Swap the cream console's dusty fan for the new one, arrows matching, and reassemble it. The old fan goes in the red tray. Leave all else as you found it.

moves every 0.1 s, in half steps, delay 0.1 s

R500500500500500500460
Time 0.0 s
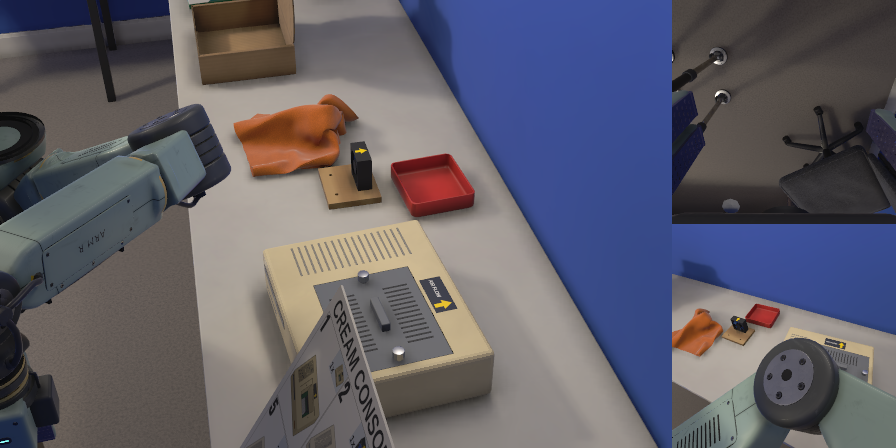C537 R421689396500600500524500403120e452645479

R513502518500504500460e516514514
R535504543500508500460e536532537
R562506576500514500460e551536571
R582508599500518500460e552526601
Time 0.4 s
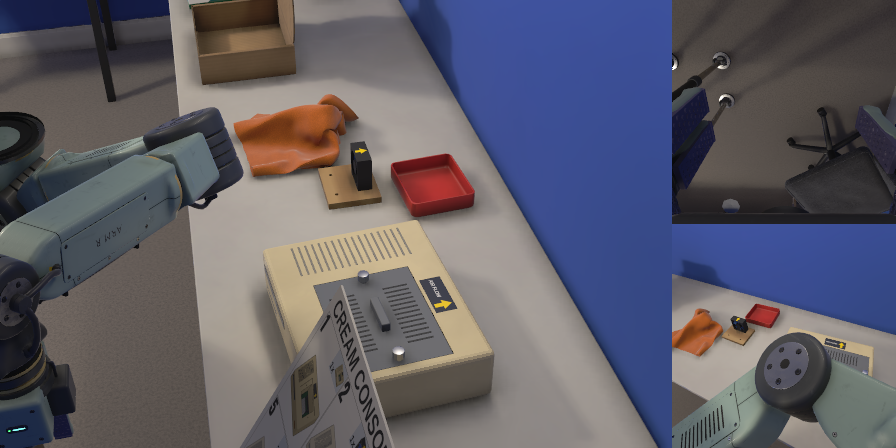C537 R427689404500600500518500402099e458650486

R590508612500522500460e545516623
R592508616502522500460e533514628
R592508618502522502460e525520626
R594508617502522502460
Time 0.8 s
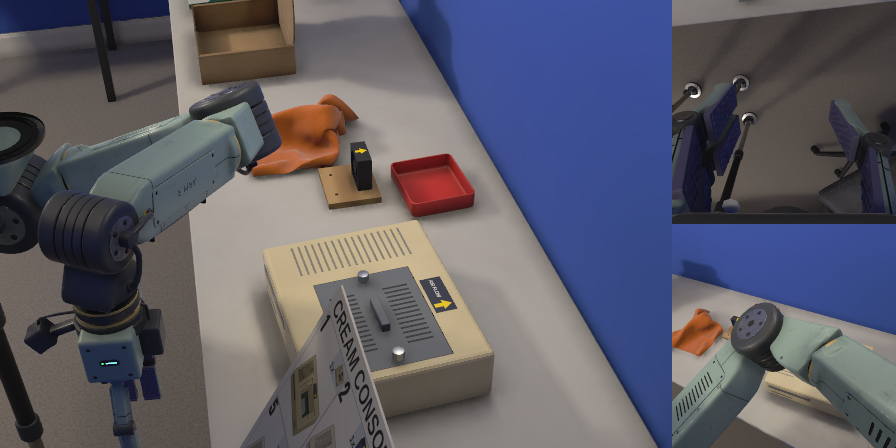C537 R446691427500600499503499400062e466654512

R594510617502524500500e508530622
R590510614502524500500e493516616
R592508618502522500500e478498621
R592508616502522500500e470496612
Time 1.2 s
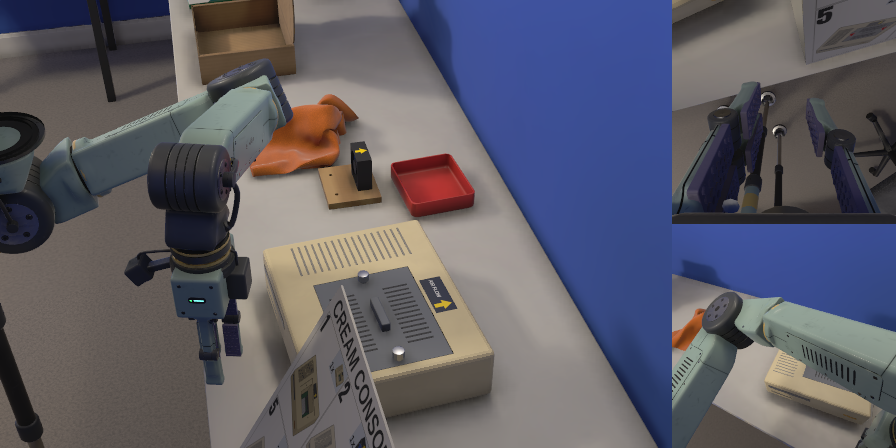C537 R463693448500600499489499401032e467658531

R592508616502522500500e463490601
R590508612502522500500e467504588
R592508616502522500500e465506580
R592510614502522500500e464500568
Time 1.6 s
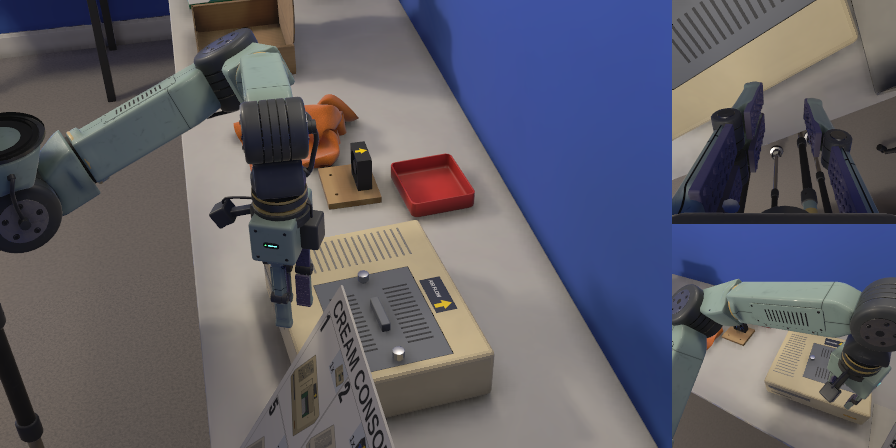C537 R485694474499600499471499404031e459659557

R592510614502522498500e466504560
R587508608502520498500
R574506592502518500500
R554506567502514500500
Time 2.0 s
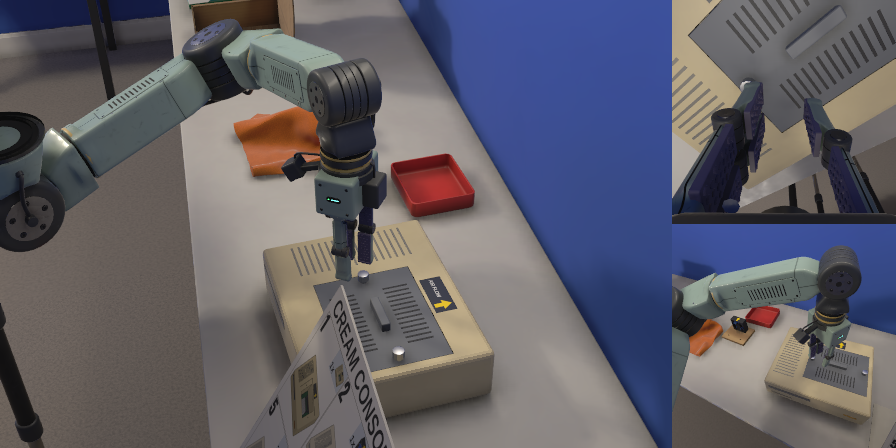C537 R503696496499600500458499409031e454661567

R532504538
R512502514
hold
hold
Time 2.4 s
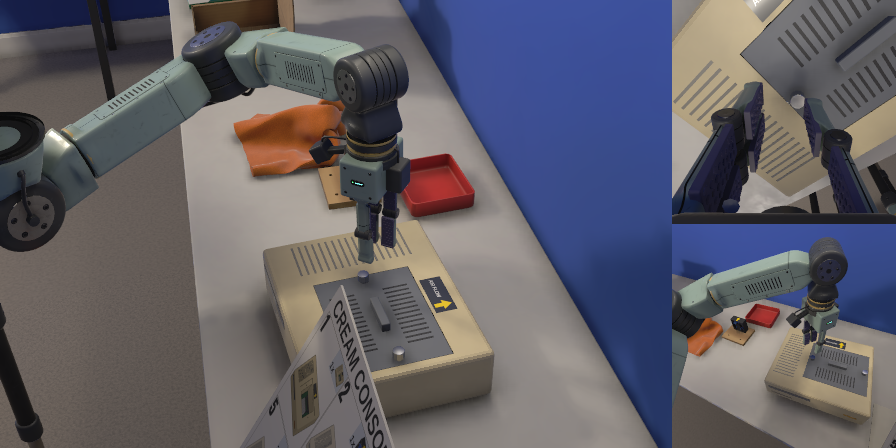C537 R507697501500600500455500411031e453662569

hold
R498500498500502500500
R486502490500512500500e491488505
R476510485500522500500e487482508
R480526487500518500500e489492510
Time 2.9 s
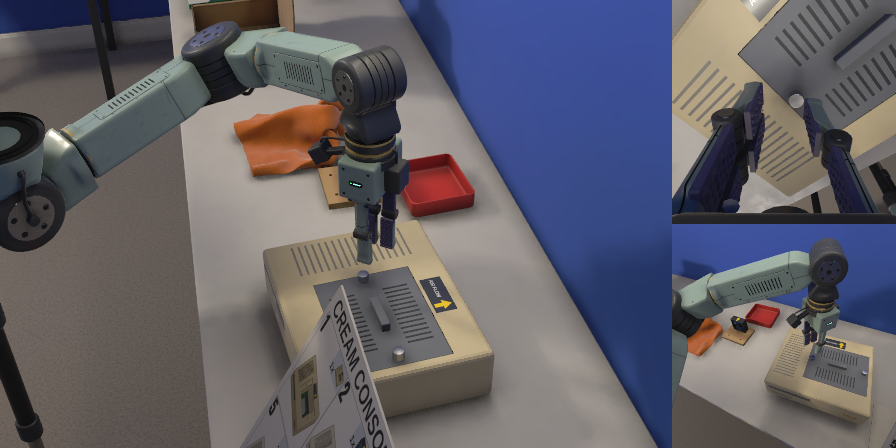C537 R505697500500600500450500413031e452660569

R491544495
R500550500
R500542500
R500522500
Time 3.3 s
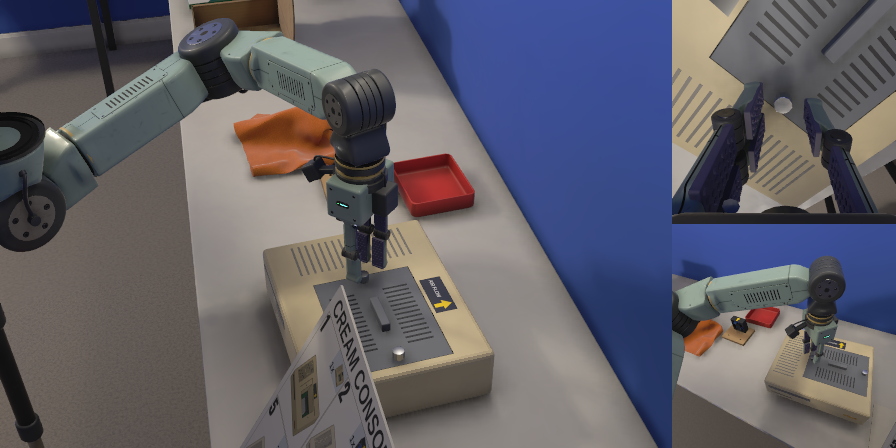C537 R503706499500600500445500416031e452663571

R500508500
hold
R500500500500500500476
hold
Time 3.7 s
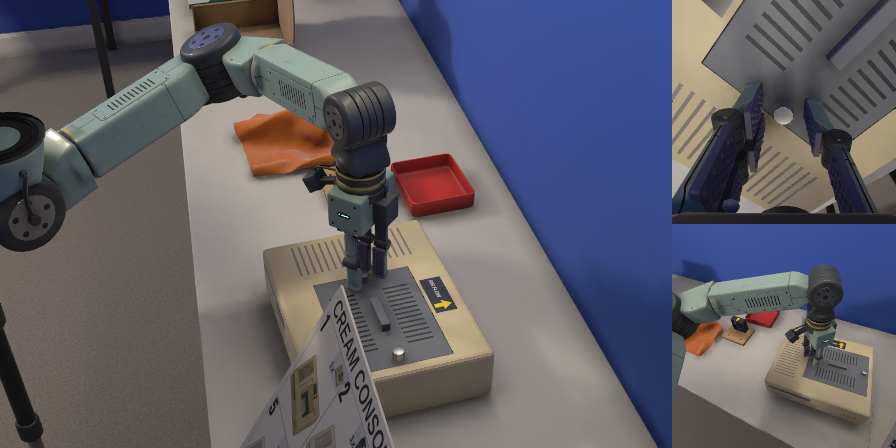C537 R503708499500600500445500416031e452664571

hold
hold
hold
hold
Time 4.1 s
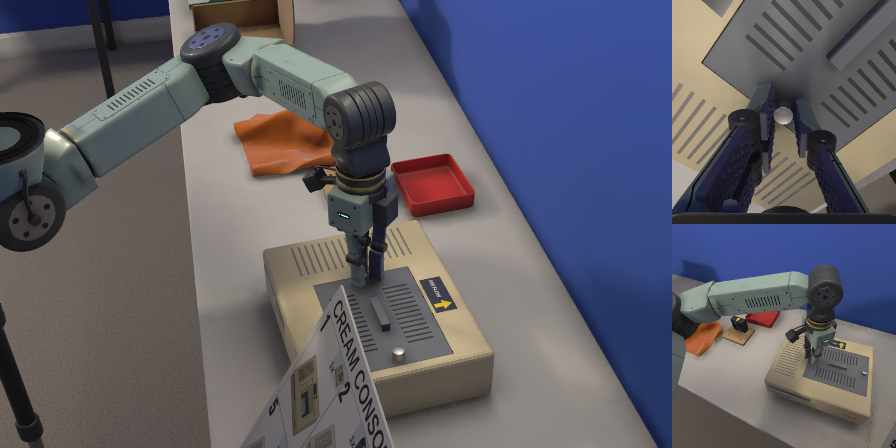C537 R503708499500600500445500416014e452664571

hold
hold
hold
hold
R500498500500450500500
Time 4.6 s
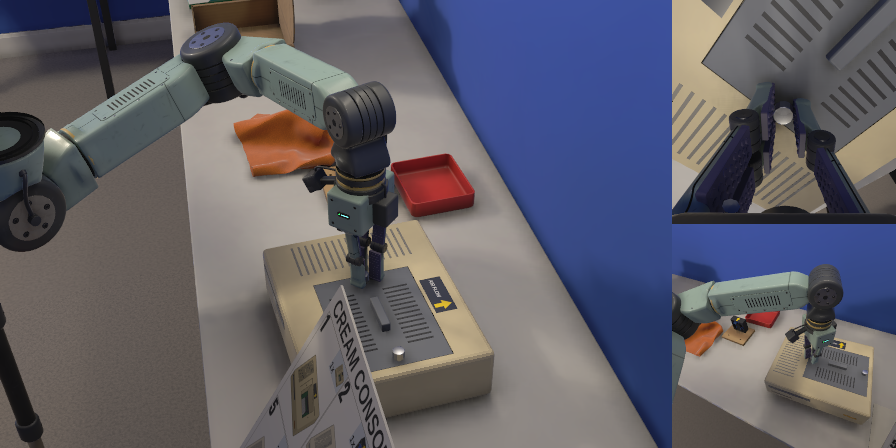C537 R503708499500600500445500416014e452664571

R500498500500400500500
R500498500500378498500
R500496500500374498500
R500496500500374500500
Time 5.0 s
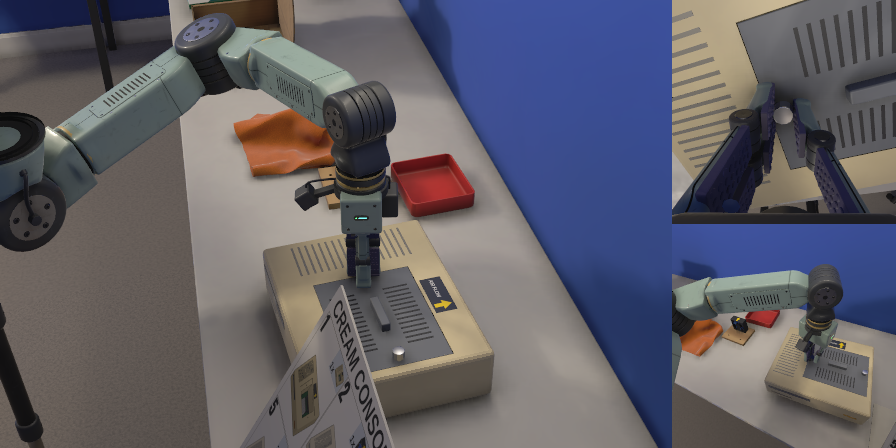C537 R503707499500600500519500402014e450659571

R500496500500372500500
R500496500500376500500e496488499
R500496500500374500500
R500496498500376500500e502504500
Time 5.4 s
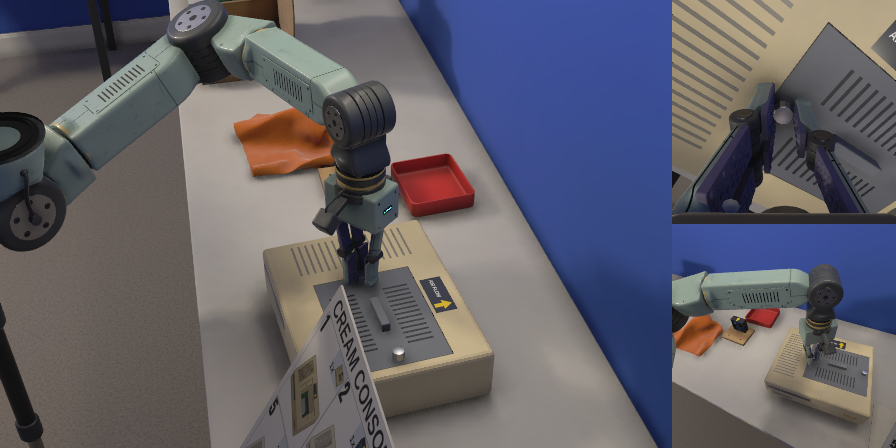C537 R503707499500600500589500454014e448654570

R500496498500374500500
R500496498498374500500e504510501
R500496500500372498500
R500496500500374498500e502506502
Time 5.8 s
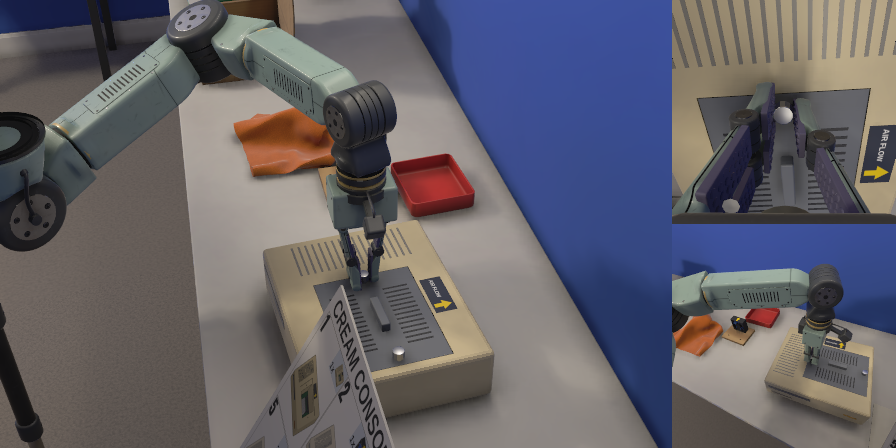C537 R503707499500600500592500540014e449655570

R500496498500372498500e500502500
R500496498498372500500e500502500
R500496498500372498500e498498500
R500496498500376498500
